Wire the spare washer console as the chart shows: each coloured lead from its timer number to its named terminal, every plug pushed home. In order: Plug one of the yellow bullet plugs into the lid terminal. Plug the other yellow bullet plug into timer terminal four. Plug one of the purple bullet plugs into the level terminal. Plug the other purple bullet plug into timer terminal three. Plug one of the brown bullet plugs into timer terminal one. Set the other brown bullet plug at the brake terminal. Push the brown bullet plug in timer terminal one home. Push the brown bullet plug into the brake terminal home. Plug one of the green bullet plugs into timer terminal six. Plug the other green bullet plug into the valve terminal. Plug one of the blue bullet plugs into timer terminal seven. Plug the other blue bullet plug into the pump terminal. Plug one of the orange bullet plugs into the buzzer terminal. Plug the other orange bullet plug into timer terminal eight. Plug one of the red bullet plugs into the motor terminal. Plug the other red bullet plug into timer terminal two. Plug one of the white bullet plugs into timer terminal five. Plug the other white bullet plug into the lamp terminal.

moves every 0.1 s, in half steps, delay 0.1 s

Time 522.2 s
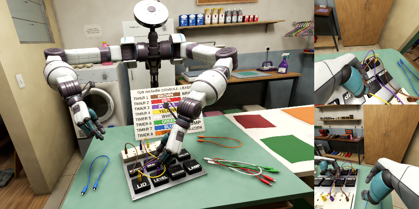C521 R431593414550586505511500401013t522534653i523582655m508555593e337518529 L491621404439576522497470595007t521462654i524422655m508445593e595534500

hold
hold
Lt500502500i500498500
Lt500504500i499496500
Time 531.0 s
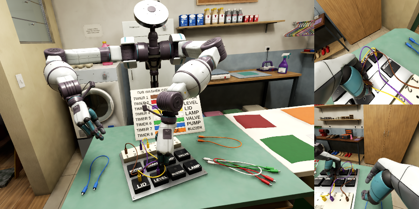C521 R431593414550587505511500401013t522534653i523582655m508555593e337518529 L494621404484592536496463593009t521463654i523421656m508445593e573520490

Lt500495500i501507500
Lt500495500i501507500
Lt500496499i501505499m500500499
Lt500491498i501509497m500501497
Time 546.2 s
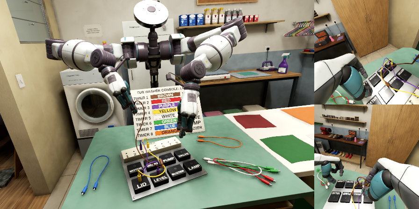C521 R471562414540591503510499401000t522543653i526569655m508556579e355502509 L517591408475596508493490599017t521468653i523416654m509446593e605497507

R541390486499498510500e545442476
R545390488499500510500e549436479
R552392497499500512500e555434479 L502490500
R562398507497500512500e559434479 L504476502
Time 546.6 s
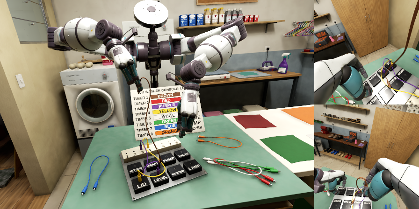C521 R481535410533594503510500401000t523543653i526569655m508556579e368486503 L517591408475596508493489599017t521468653i523416654m509446593e605496507

R571408520497500512500e563438479 L523470517
R580418532499500512500 L554470539498500504500
R590432545499500512500e571438486 L583478559498500506500e586488569
R597450555499500510500e573440490 L600490571498498508500e600500583
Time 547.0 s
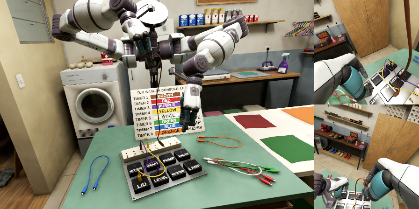C521 R493517414526597502511500401000t523543653i526569655m508556579e378476500 L522585411474596507493491599017t521468653i523415654m509446593e611493512

R599456561497500510500e573444492 L606490572498498508500e601506594
R595466565497500510500t506521493e572450494 L606490572498500508500e597510603
R592482569500500508500e574454494 L602496574498500508500e590516607
R592492571500500506500e576460494 L600500573498498508500e584524611
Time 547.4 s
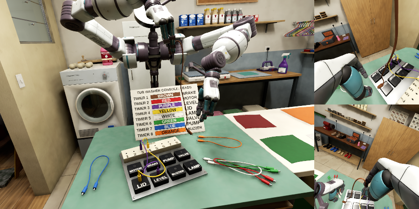C521 R514508427518598501510499401000t523543653i526569655m508556579e394464498 L544583426469595504492493599017t521468653i523415654m509446593e633494532

R592496573500500506500e578462496 L602502574498498508500e576528614
R594500575500498508500e580464498 L604502574498500508500e570530620
R594502575500498508500e584466501 L604500572498500508500e563542624
R592506575502500506500e588470501 L604504574500498508500e559560627
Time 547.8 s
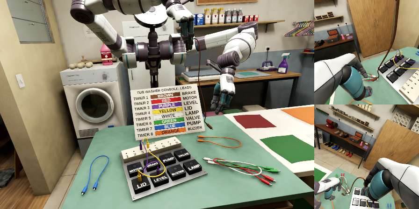C521 R534507443514599501511499401000t524543653i526569655m508556579e410455497 L566583442463593501492496600017t521468653i523415654m509446593e650500557

R590510575502500506500e590472505 L604506574500498508500
R590514575500500506500e594476507 L604506572498498508500
R590524573500500506500e596482507 L602512574498500508500
R588534571500500506500e598490507 L602518574498500508500
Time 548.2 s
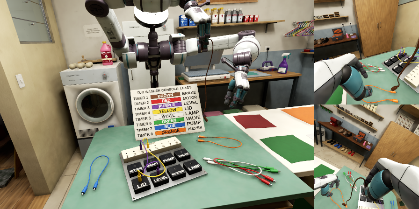C521 R556510461508600501511500401000t524543653i526569655m508556579e436449498 L591584460457590498490497599017t521468653i523415654m509446593e661514592

R583546567500500506500e594496507 L600524569498498508500
R573568558500500504500t503521493e586510501 L598538569498498506500
R554582543e568518496 L589552563498500506500
R529598524500500502500e549530487 L577576556500500506500
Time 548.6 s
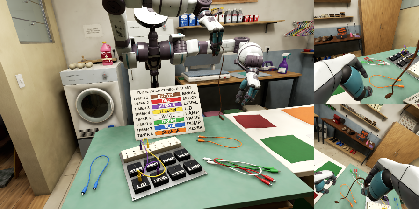C521 R572520473505600501511500401000t524543653i526569655m508556579e451449499 L609588473453588495489500599017t521468653i523415654m509446593e662522610

R510592509e531532484 L554590537
R502570500e515524487 L527598517500500502500
R498544498e505516490 L508586504
R498526500 L502562500
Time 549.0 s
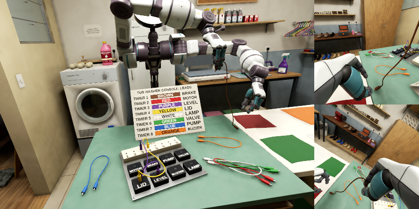C521 R576539477503600500511500401000t524543653i526569655m508556579e459455496 L621607482450586495490500599018t521468653i523415654m509446593e662525618

R500512502 L500532500
R500504502 L500512502
hold
hold
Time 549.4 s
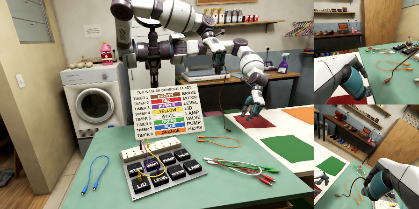C521 R576542477504600501511500401000t524543653i526569655m508556579e459456495 L622615482450586495489500599018t521468653i523415654m509446593e662525614

hold
hold
hold
R500500498
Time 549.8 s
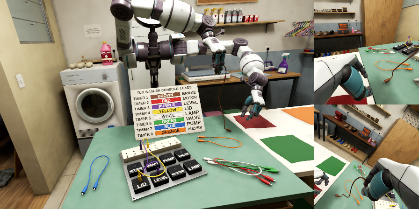C521 R576542477504600501511500401000t524543653i526569655m508556579e459456495 L622615482450586495489500599018t521468653i523415654m509446593e662525614

hold
hold
L500500498
hold
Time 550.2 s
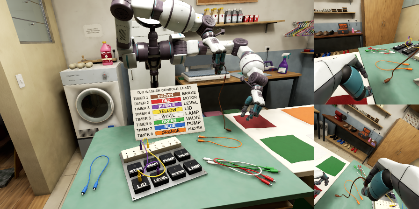C521 R576542477504600501511500401000t524543653i526569655m508556579e459457495 L622615482450586495489500599018t521468653i523415654m509446593e662525614

hold
R502496500
R502494498
R506488494
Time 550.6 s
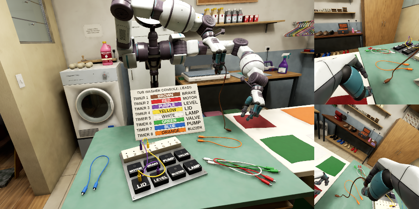C521 R576542476504600501511500401000t524543653i526569655m508556579e459456495 L622615481450586495489500599018t521468653i523415654m509446593e662525614

R508484492
R510480493t502521493
R510482493
R508486496
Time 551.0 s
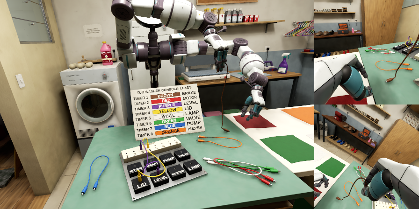C521 R578538475504600501511500401000t523543653i526569655m508556579e460456496 L622615481450586495489500599018t521468653i523415654m509446593e662525614

R504492498
R502496498
hold
hold
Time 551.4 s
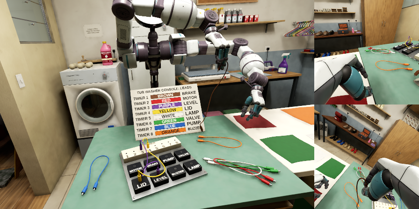C521 R579537474504600501511500401000t523543653i526569655m508556579e460456496 L622615482450586495489500599018t521468653i523415654m509446593e662525614

hold
hold
hold
hold
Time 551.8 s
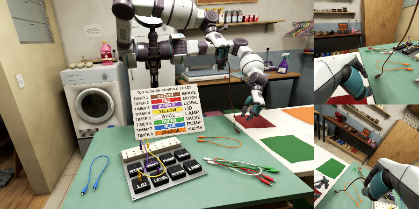C521 R579537474504600501511500401000t523543653i526569655m508556579e461456496 L622615482450586495489500599018t521468653i523415654m509446593e662525614

hold
hold
hold
hold
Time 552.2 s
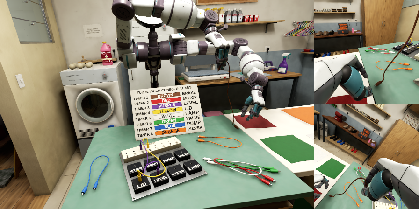C521 R579537474504600501511500401000t523543653i526569655m508556579e461456496 L622615482450586495489500599018t521468653i523415654m509446593e662525614

hold
hold
hold
hold
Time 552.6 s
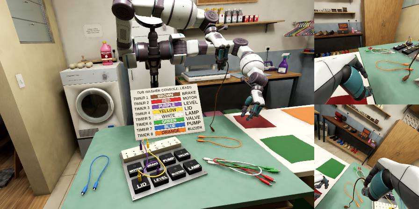C521 R579537474504600501511500401000t523543653i526569655m508556579e461456496 L622615482450586495489500599018t521468653i523415654m509446593e662525614

hold
hold
hold
hold
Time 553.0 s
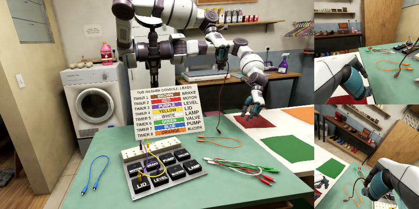C521 R579537474504600501511500401000t523543653i526569655m508556579e461456496 L622615482450586495489500599018t521468653i523415654m509446593e662525614

hold
hold
hold
hold
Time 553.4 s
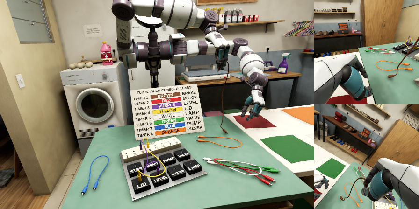C521 R579537474504600501511500401000t523543653i526569655m508556579e460456496 L622615482450586495489500599018t521468653i523415654m509446593e662525614

hold
hold
hold
hold
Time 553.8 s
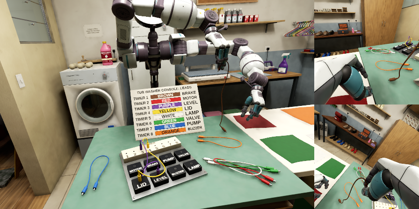C521 R579537474504600501511500401000t523543653i526569655m508556579e460456496 L622615482450586495489500599018t521468653i523415654m509446593e662525614

hold
hold
hold
hold
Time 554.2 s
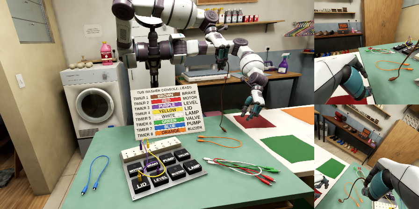C521 R579537474504600501511500401000t523543653i526569655m508556579e461456496 L622615482450586495489500599018t521468653i523415654m509446593e662525614

hold
hold
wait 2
R500496500
R500492500500498500500
